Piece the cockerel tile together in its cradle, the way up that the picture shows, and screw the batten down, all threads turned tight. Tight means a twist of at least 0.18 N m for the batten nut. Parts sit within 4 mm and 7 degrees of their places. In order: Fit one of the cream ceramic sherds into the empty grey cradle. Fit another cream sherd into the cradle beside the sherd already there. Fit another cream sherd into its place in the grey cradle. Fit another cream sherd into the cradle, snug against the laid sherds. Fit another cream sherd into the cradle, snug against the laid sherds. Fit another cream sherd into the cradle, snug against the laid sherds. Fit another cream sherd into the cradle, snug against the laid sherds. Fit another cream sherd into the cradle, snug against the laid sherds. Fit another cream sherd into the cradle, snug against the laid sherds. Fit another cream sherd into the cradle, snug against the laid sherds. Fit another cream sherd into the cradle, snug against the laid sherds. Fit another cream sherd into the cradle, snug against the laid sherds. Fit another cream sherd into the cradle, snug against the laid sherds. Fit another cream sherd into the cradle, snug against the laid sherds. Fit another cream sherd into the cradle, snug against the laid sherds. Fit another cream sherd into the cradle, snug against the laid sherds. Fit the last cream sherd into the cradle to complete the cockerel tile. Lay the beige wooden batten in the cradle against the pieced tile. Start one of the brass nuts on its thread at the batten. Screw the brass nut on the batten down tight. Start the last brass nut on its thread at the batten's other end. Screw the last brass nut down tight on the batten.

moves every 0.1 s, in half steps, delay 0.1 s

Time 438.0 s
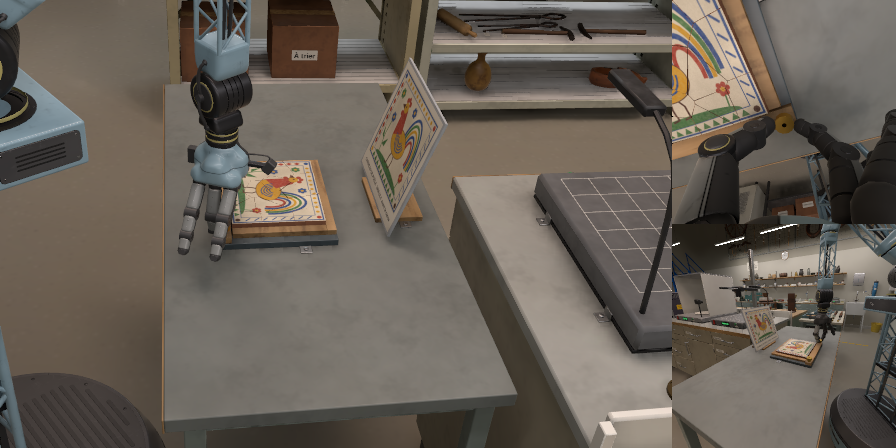C535 R462739583500600500477500403024t500475676i530626655m500523679r470626656e454554578

R502496499500448500500m500501500
R500494500500406500500
R498496501500388500500t500500499m500502501
R500498500500386500500t500499500m500502500
R500500500500386500500t500497500m500503500
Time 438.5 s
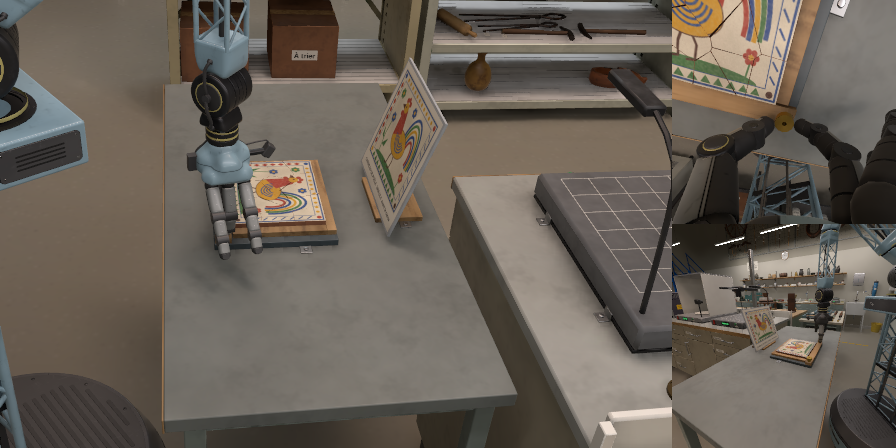C535 R462738583500600500555500416027t500474676i530626655m500525679r470626655e452553580

R500500500500388500500t500494500i500499501m500505499r500499501
R498500501500388500500t500496500m500503499
R500500500500388500500
R500500500500388500500
R500500500502388499500
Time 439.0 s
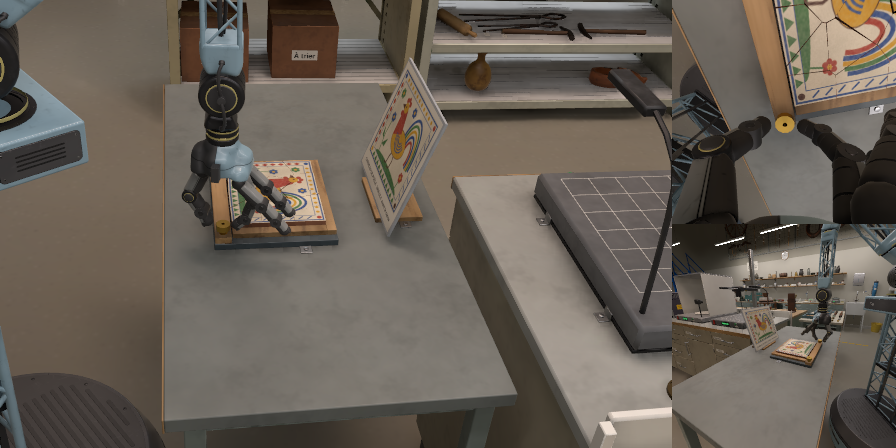C535 R462738583500600500600500510035t500470676i530625656m500529678r470625656e452553581

R500500500502388499500
R501500497500390500500
R499500498500390500500
R500500500500388500500m500499500
R500500500500388500500
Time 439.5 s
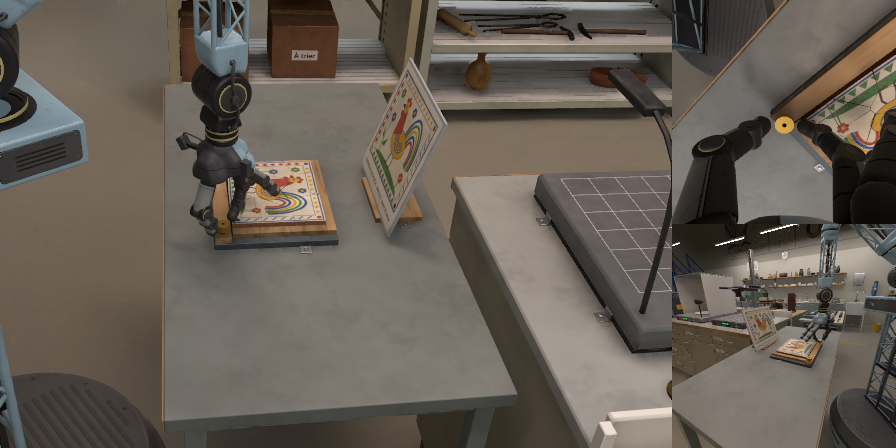C535 R462738583500600500539500592035t500470676i530625656m500529678r470625656e452553580

R500500500500388500500
R500500500500388500500
R500500500500388500500
R500500500500390500500
R500500500500390500500
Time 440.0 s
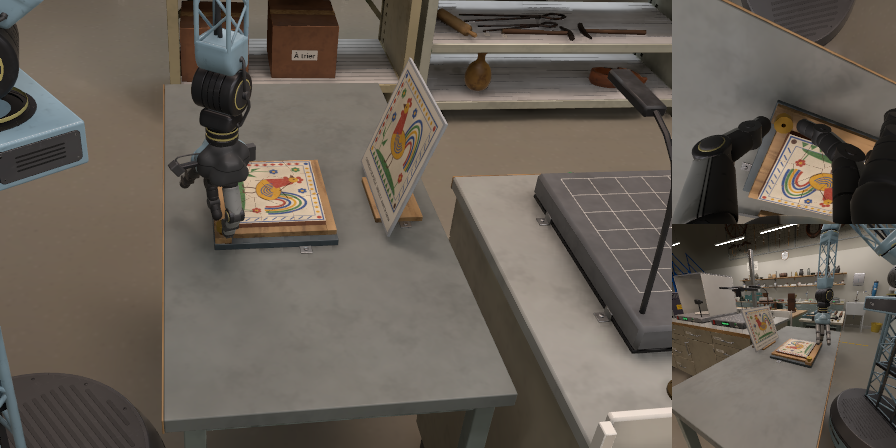C535 R462738583500600500437500578034t500470676i530625656m500528678r470625656e453553579

R500500500500388500500
R500500500500390500500
R500502500500404500500
R500504500500416500500e492504543
R501504502500430500500e485506569
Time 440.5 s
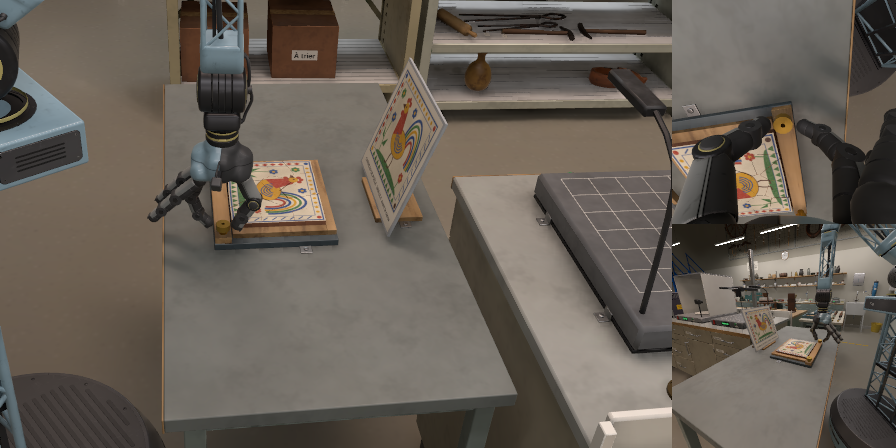C535 R462738583499600500400499492034t500470676i530625656m500528678r470625656e452554582

R499502503500460500500
hold
hold
hold
hold
